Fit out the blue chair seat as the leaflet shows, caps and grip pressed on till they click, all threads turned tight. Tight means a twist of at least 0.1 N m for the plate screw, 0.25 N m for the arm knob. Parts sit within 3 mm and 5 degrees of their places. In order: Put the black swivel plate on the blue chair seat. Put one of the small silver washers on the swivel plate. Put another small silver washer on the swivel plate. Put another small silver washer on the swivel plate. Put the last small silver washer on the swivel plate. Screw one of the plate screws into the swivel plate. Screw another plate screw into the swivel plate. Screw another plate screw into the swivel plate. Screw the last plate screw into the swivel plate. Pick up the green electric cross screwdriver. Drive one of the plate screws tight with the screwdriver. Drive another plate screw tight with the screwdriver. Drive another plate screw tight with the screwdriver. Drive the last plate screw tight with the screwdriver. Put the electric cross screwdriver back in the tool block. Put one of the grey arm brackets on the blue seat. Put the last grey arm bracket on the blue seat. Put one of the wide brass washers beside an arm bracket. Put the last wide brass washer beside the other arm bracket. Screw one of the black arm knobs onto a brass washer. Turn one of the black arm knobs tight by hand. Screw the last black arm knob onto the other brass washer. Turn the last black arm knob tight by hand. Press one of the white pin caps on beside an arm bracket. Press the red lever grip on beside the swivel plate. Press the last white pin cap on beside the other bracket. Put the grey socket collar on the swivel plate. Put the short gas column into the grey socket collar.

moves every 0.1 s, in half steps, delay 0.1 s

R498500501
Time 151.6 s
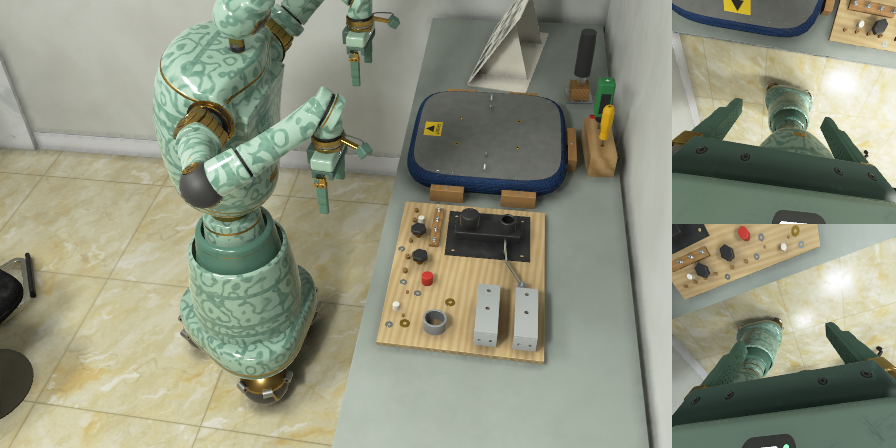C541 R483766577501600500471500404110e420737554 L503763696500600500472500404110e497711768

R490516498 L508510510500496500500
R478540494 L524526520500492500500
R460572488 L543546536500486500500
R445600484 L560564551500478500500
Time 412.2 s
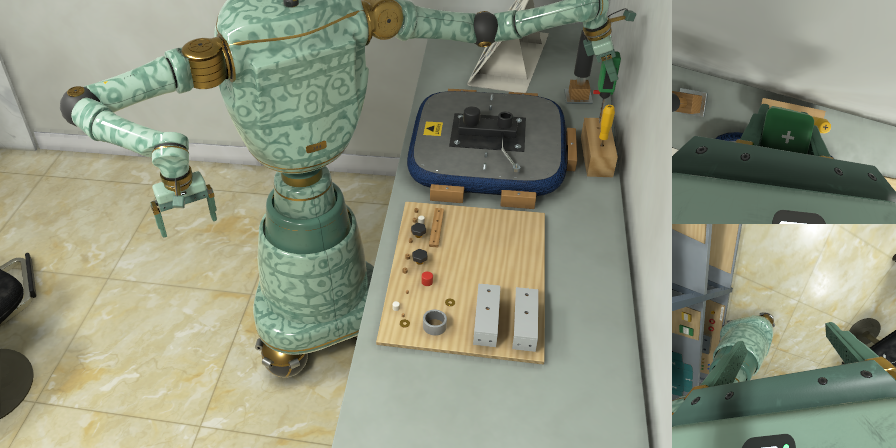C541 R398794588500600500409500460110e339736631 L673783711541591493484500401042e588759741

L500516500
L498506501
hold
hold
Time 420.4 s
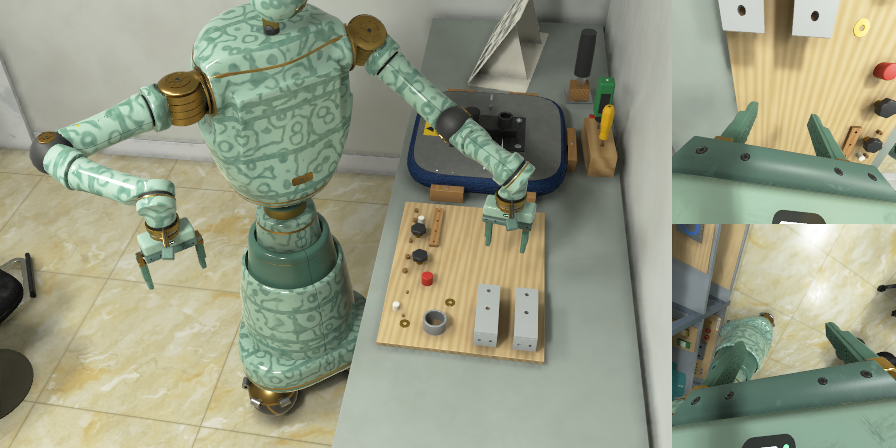C541 R397794546500600500412500452110e335736585 L582818582500600500407500536070e558776651

B530473513
B530473513
B530472512
B531472512
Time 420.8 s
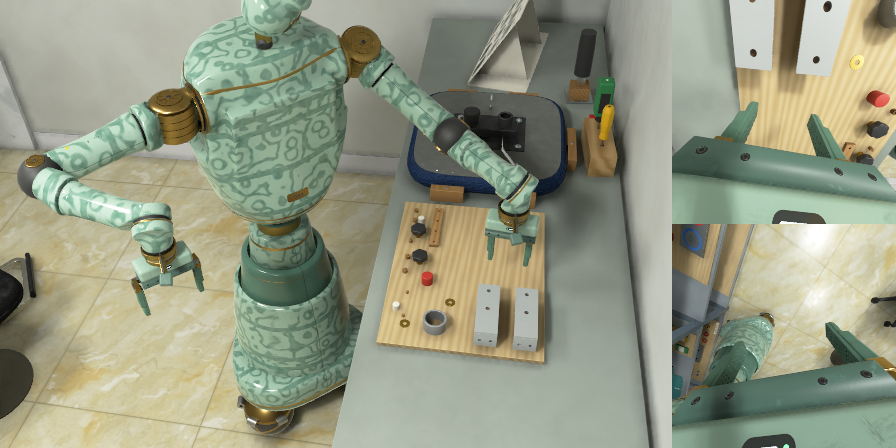C541 R398794527500600500414500449110e335736565 L581818571500600500406500533070e555776639

B530473512
B530473513
B529474513
B529475512
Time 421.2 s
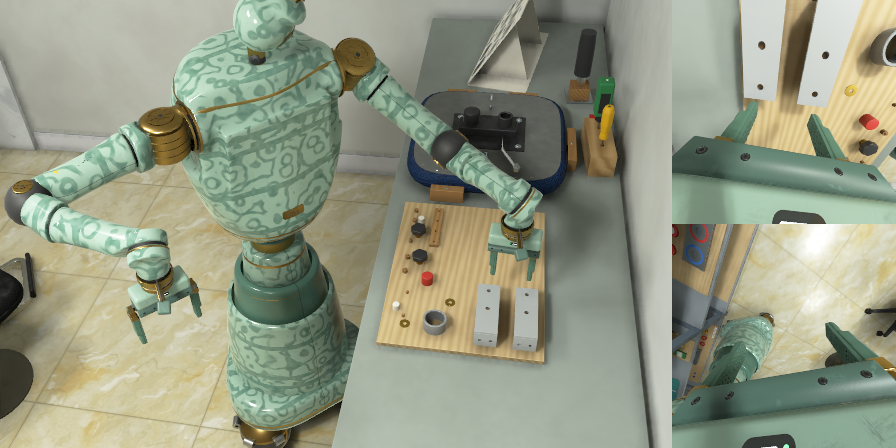C541 R400794509500600500416500445110e335736544 L581818559500600500404500529070e553776626

B528475511
B526476511
B525477510
B523479509
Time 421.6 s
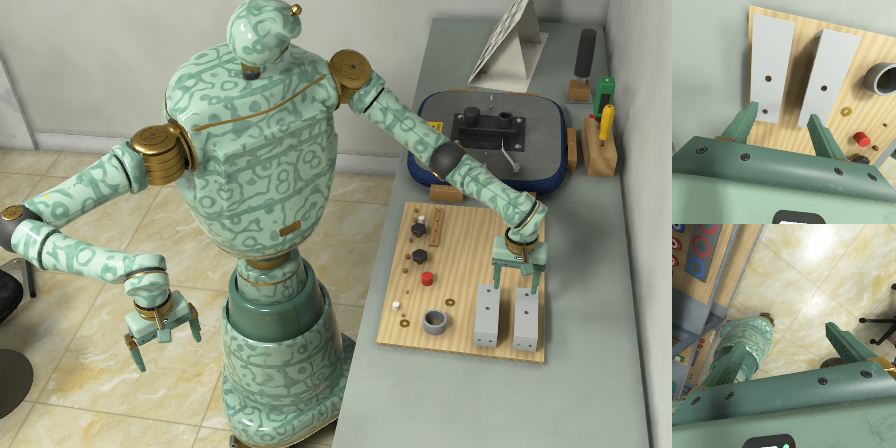C541 R402794492500600500418500443110e336736525 L582818549500600500403500526070e551776615

B522480509
B521481509
B519483508
B517485507
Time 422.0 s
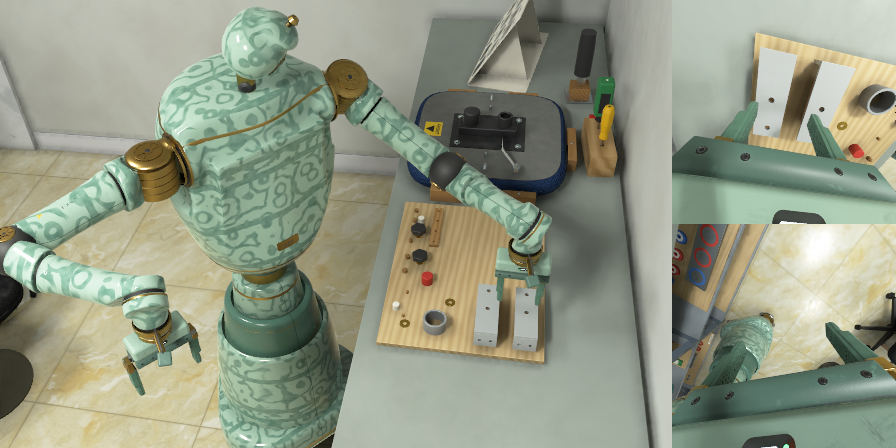C541 R404794479500600500420500441110e337736509 L582818540500600500403500524070e550776605

B515487506
B513488506
B510490505
B508492504
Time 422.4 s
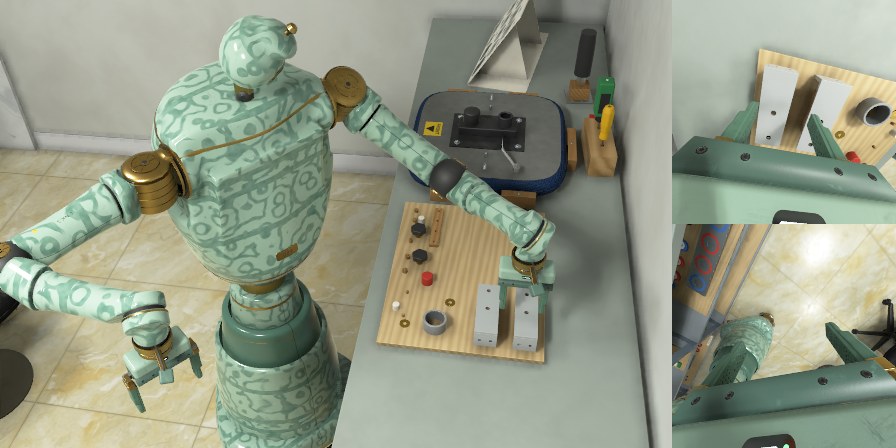C541 R406794470500600500421500439110e339736499 L583818535500600500402500522070e549776598

B506494502
B504496501
hold
hold
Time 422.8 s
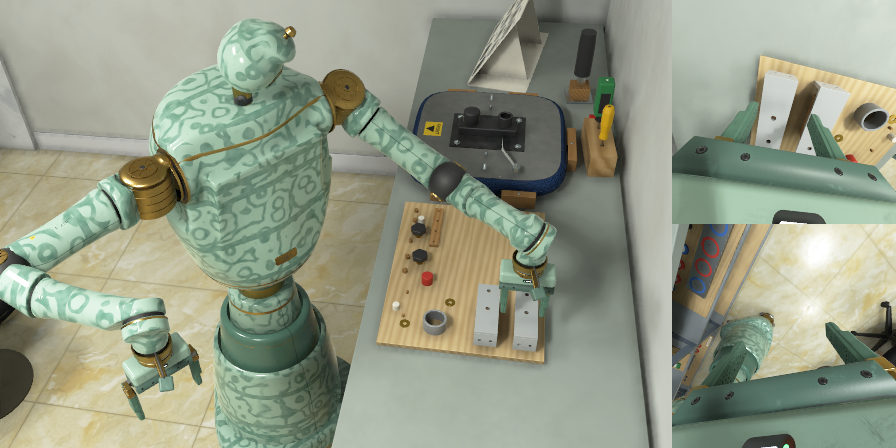C541 R406794467500600500421500439110e339736494 L583818533500600500402500521070e548776595

hold
hold
hold
L507500507
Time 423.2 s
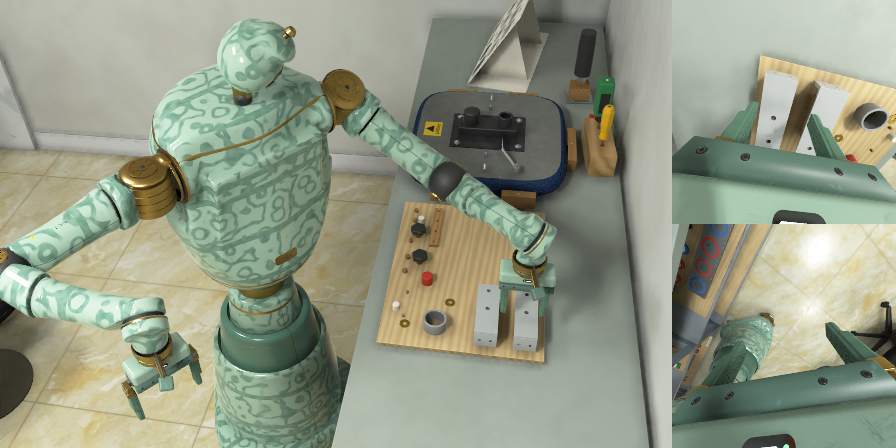C541 R406794467500600500421500439110e339736494 L583818533500600500402500521070e548776595

L511500513
L509500511
hold
hold
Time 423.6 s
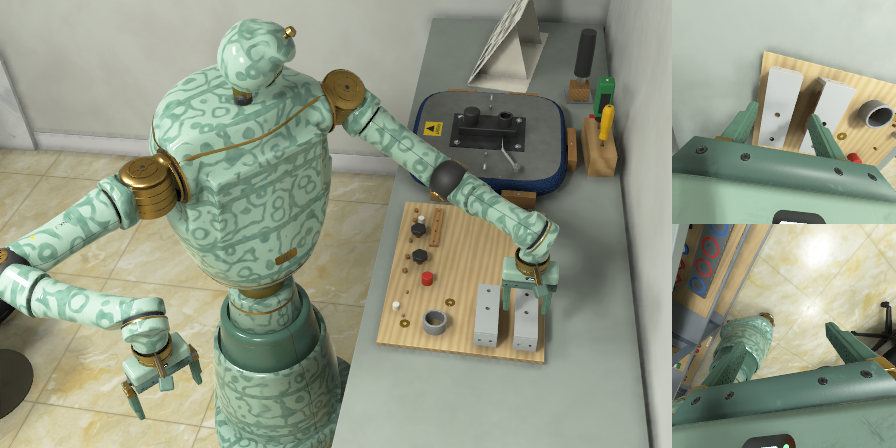C541 R406794467500600500421500439110e339736494 L584818535500600500402500521070e549776597

hold
L504520500
L510540499500498500500
L508546501
L504538500
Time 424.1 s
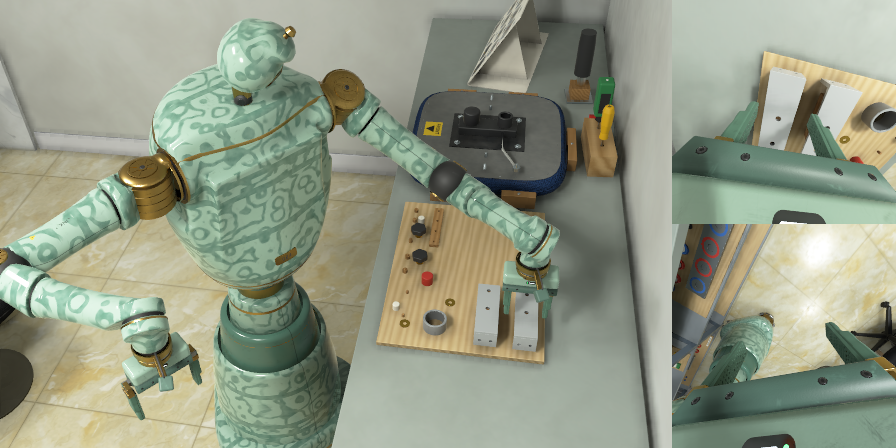C541 R406794467500600500421500439110e339736494 L585823534500600500402500521070e548776596

L502522500
hold
hold
hold
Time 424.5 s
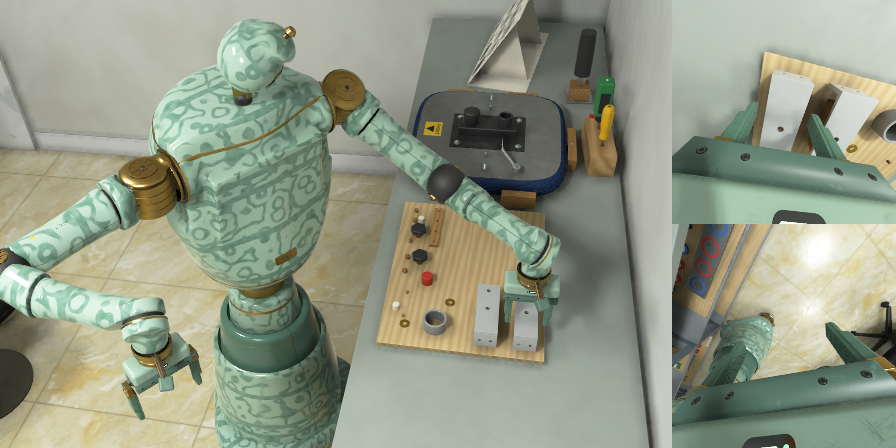C541 R406794467500600500421500439110e339736494 L586828534500600500402500520070e547777595

hold
L500500502500500498460
L500500502500500498460
L498498502500500500460
L498498500500500500490
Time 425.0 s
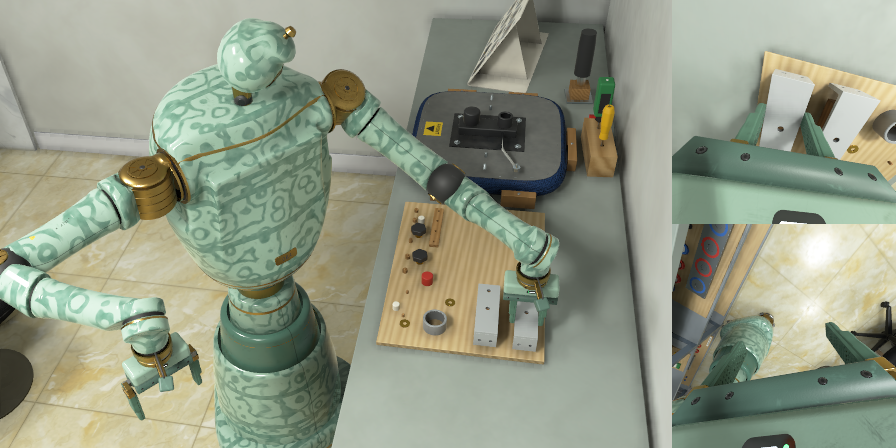C541 R406794467500600500421500439110e339736494 L586828534501600500402501520050e547777596

L500494500500500500490
L500478502500500500490
L501452506
L500424524
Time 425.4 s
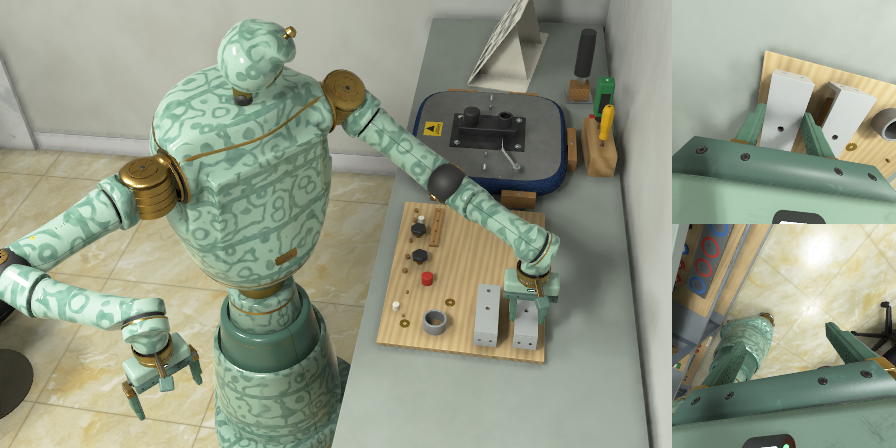C541 R406794467500600500421500439110e339736494 L586824535500600500402500520050e548777597

L501406548
L504414580e538482580
L505434606e546472616
L505460624e536474633
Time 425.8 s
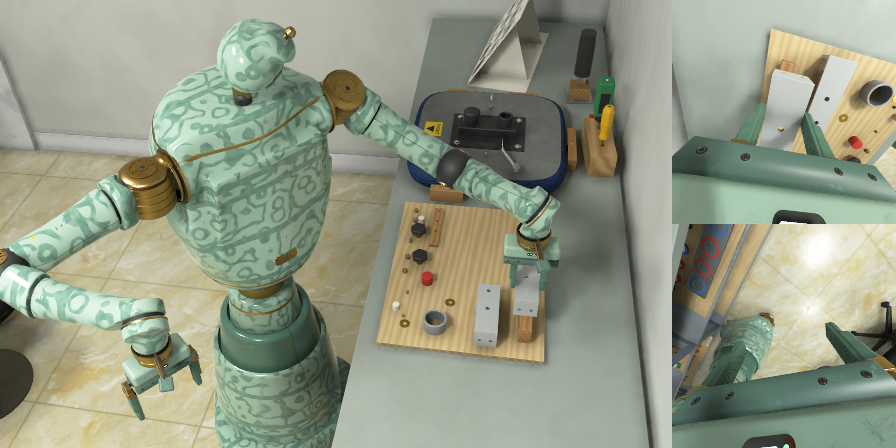C541 R406794467500600500421500439110e339736494 L586809547501600500402501520050e553775606

L503476630500500502500
L503490630
L503496630
L504500632e481474625
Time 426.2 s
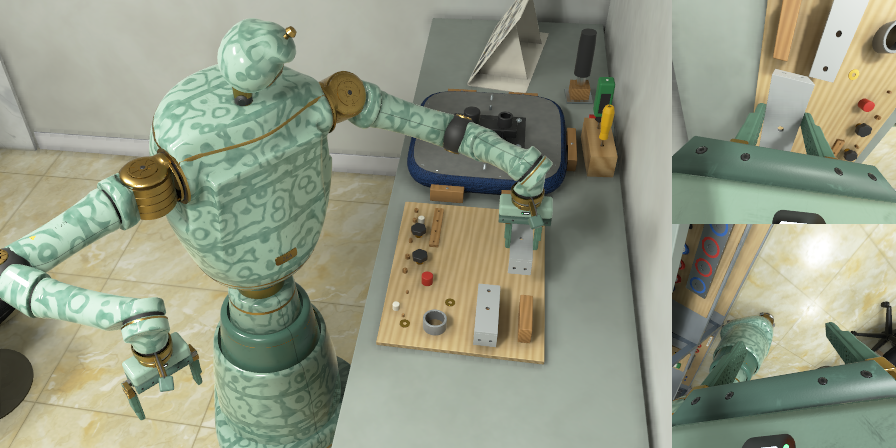C541 R406794467500600500421500439110e339736494 L587805573500600499402501520050e558770634

L506502632e470474620
L505504630e463476608
L505502626e455484595
L503502626
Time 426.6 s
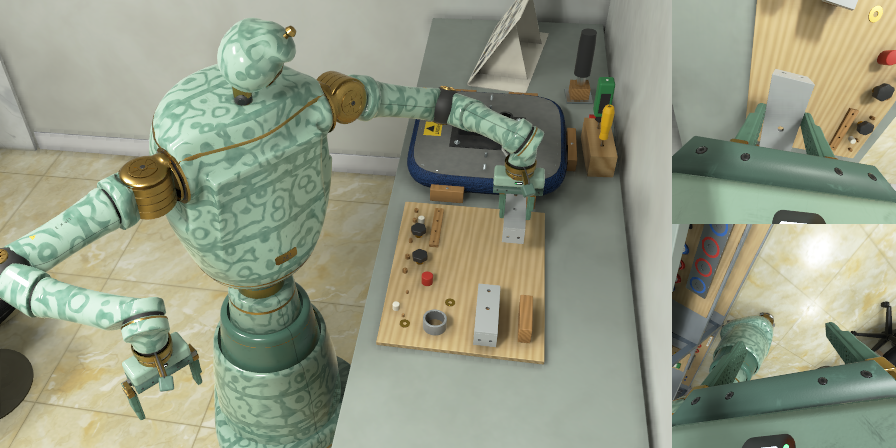C541 R406794467500600500421500439110e339736494 L589807600500600499402500520050e552766659

L503502630
L504504632
L506504634
L506506634504500500500
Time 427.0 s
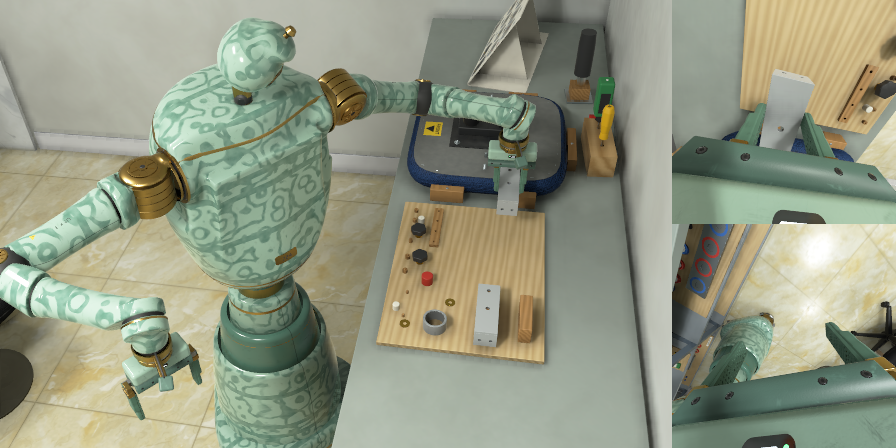C541 R406794467500600500421500439110e339735494 L589808627500600499402500520050e539769674

L504508632
L503518630e448524523
L503530622e455530511
L501542592
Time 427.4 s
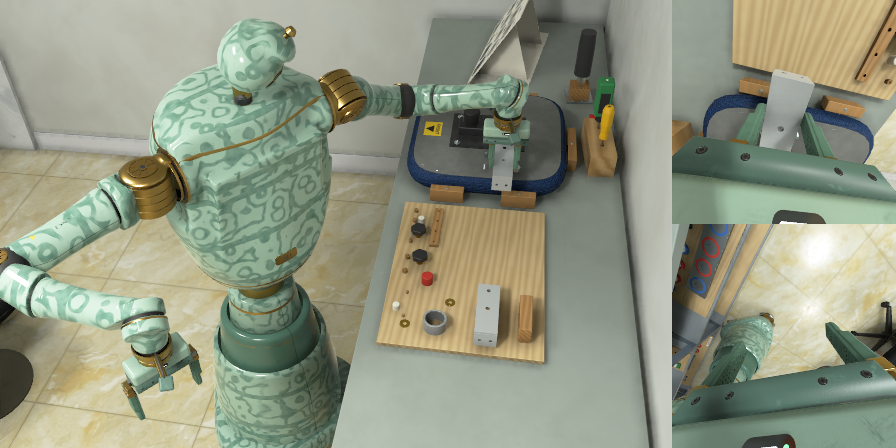C541 R406794467500600500421500439110e339736494 L591812657500600499402500521050e525777680

L500546558
L499532526
L499512510
hold
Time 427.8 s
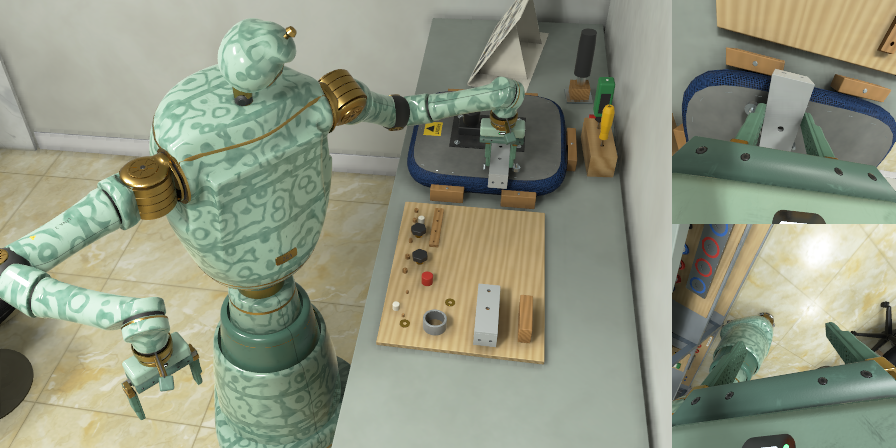C541 R406794467500600500421500439110e339736494 L591819665500600500402500521050e522782678

hold
L481496506
L461498512500502500500
L453504513
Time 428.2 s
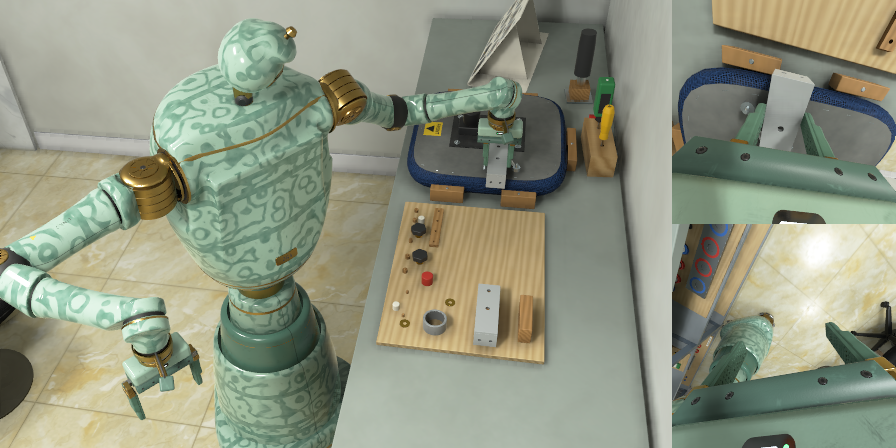C541 R406794467500600500421500439110e339736494 L589819665500600500402500521050e521782679

L461510510
L477516506
L492516503
L500514500e499516486
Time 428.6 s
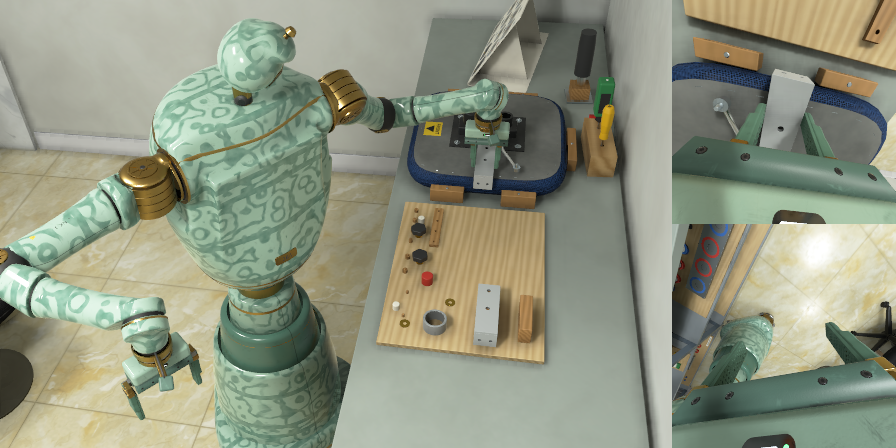C541 R406794467500600500421500439110e339736494 L582823667500600500402500521050e513785680

L500510500
L498506500
hold
hold
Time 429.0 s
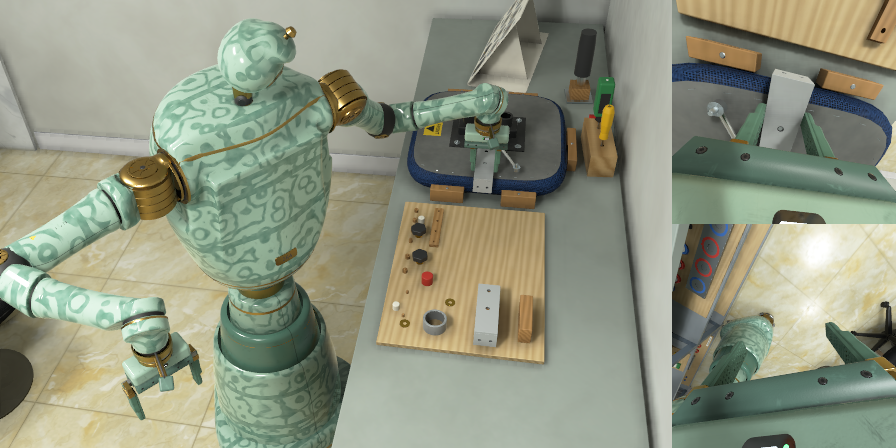C541 R406794467500600500421500439110e339736494 L582825667500600500402500521050e513787678

hold
L500508500
L500518500
L500516500
hold
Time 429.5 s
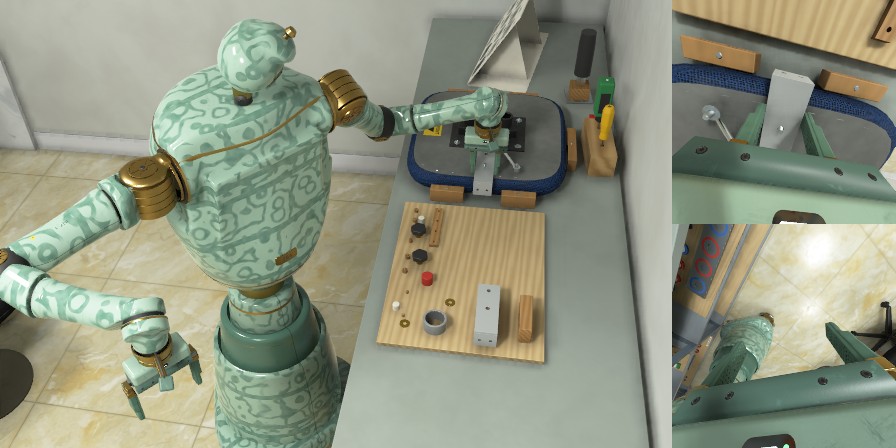C541 R406794467500600500421500439110e339736494 L582828667500600500402500521050e512789677

hold
L498500500500500500520
hold
hold
hold
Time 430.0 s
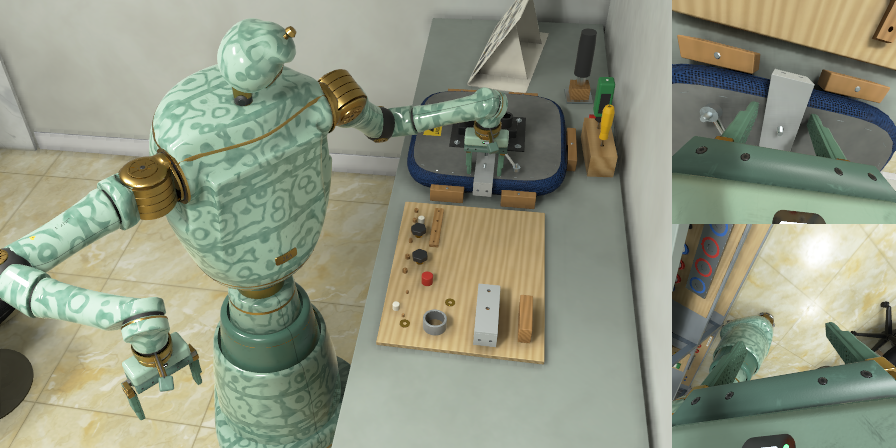C541 R406794467500600500421500439110e339736494 L582828667500600500402500521070e512789676

L500496500
L499478494
L498460482
L494456446
L491462408e524470516
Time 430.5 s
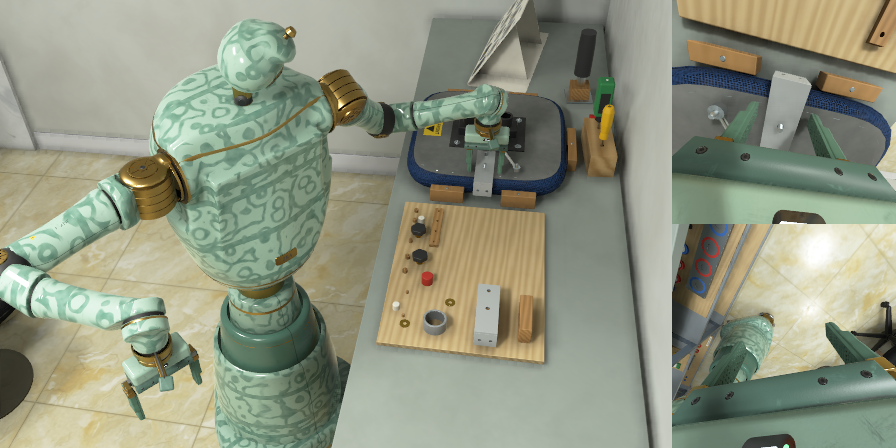C541 R406794467500600500421500439110e339736494 L582822664500600500402500521070e514784680

L486476385
L483490373
L483496369e551482485
L485498369e562484474
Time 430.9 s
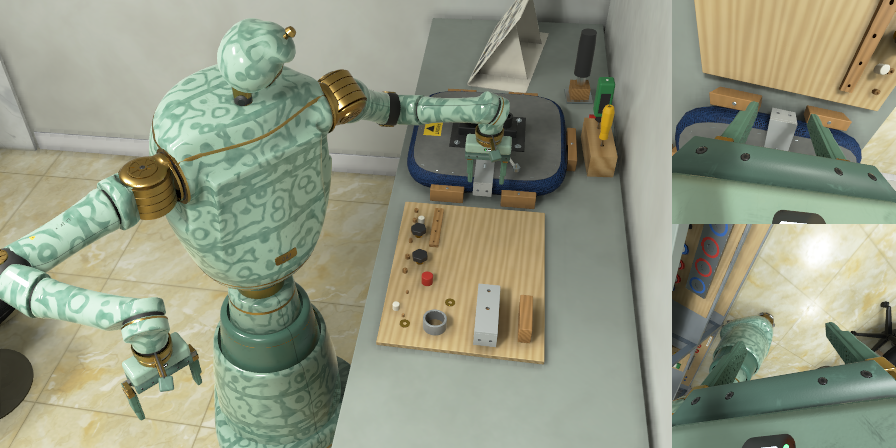C541 R406794467500600500421500439110e339736494 L578818640500600501402500521070e522779680

L485498369e569482465
L485500369e574480456
L484498367e577480444
L484498367e575486430
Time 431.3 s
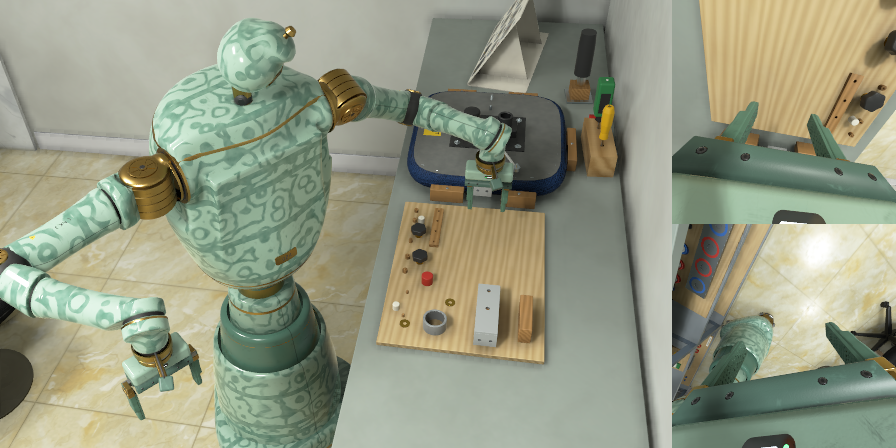C541 R406794467500600500421500439110e339736494 L575818613500600501402500521070e538775670

L485496369e564502415
L485496369e548520399
L485498369e535530386
L484498367e526532379
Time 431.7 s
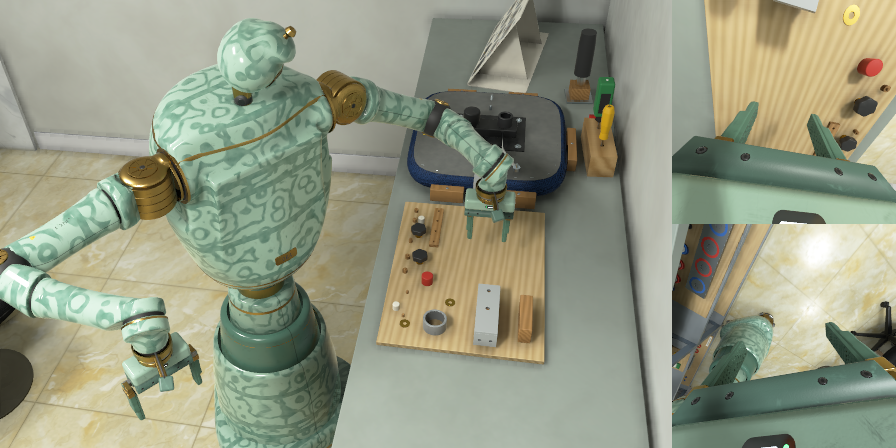C541 R406794467500600500421500439110e339736494 L571818589500600501402499521070e548775656

L484498367e515528374
L484496367e505522373
L485496369e495514374
L483496375e488510379
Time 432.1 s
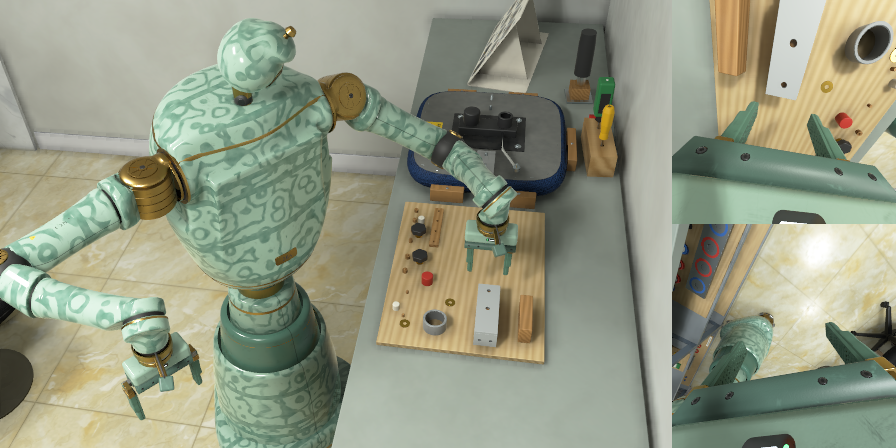C541 R406794467500600500421500439110e339736494 L568818562500600501402499521070e552781630

L486496399
L490498427
L496498460
hold
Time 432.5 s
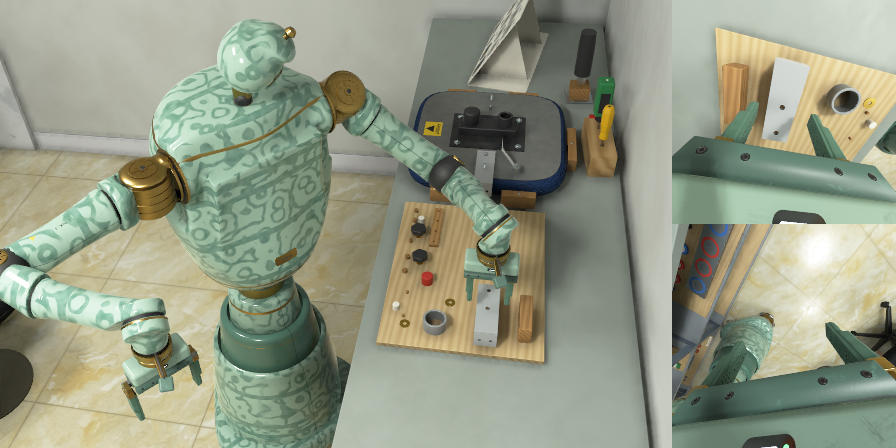C541 R406794467500600500421500439110e339736494 L565818541500600501402500521070e549782608

hold
hold
L500520498498498500500
L500542498
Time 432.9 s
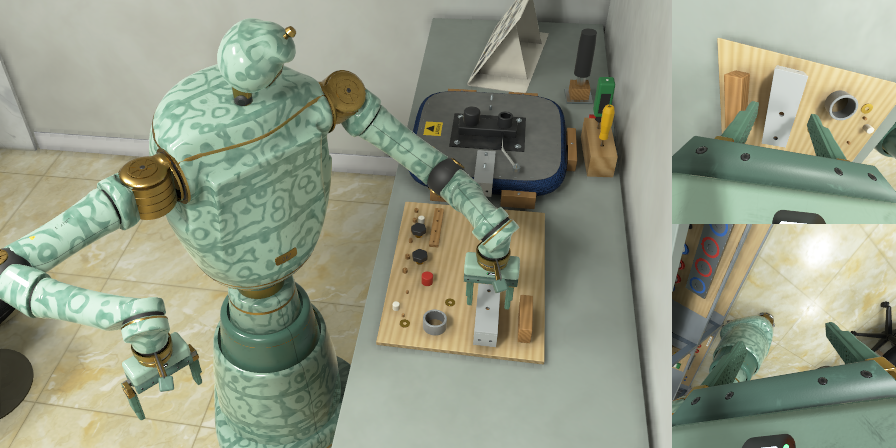C541 R406794467500600500421500439110e339736494 L565819539500600500402500521070e548782607

L498548500
L500540500
L500524500
hold
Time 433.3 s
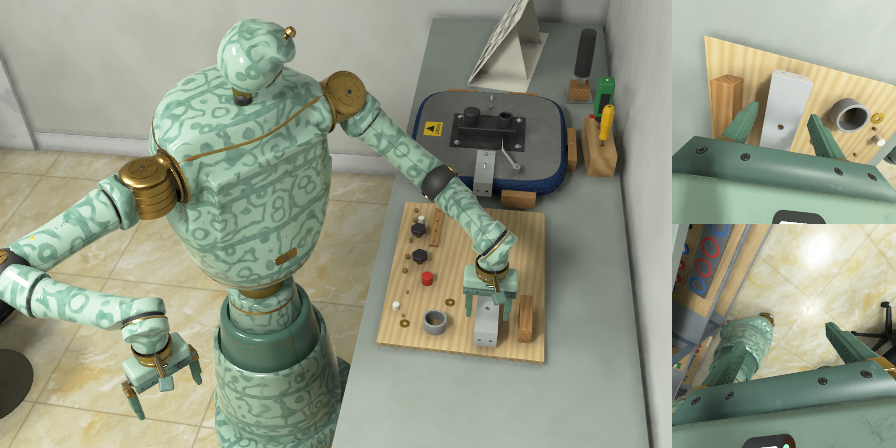C541 R406794467500600500421500439110e339736494 L565828538500600500402500521070e545786607

hold
hold
hold
L498498502500500500460
L498498502500500500460
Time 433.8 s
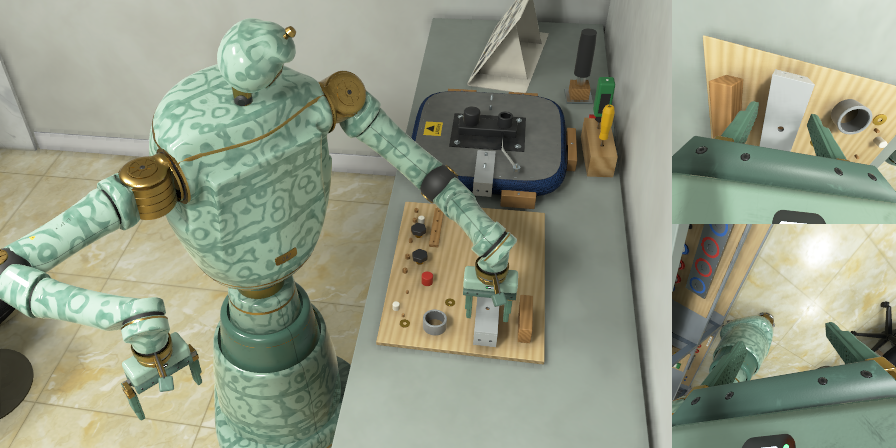C541 R406794467500600500421500439110e339736494 L565828538500600500402500521067e545786607

L500500500500500500460
L500500500500500500490
L500498500500500500490
L500484500500500500490
L500466500
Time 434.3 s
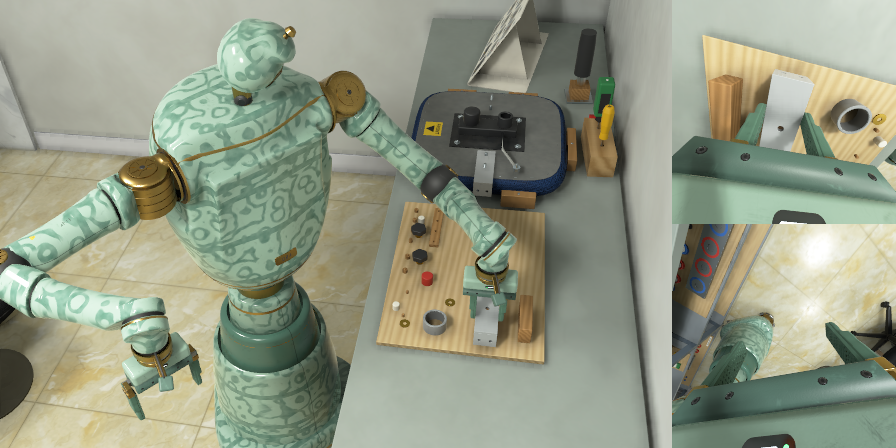C541 R406794467500600500421500439110e339736494 L565828539500600500402500521050e545786607

L500442500e516478496
L500426500
L500428500e532456501
L500442500e535454504
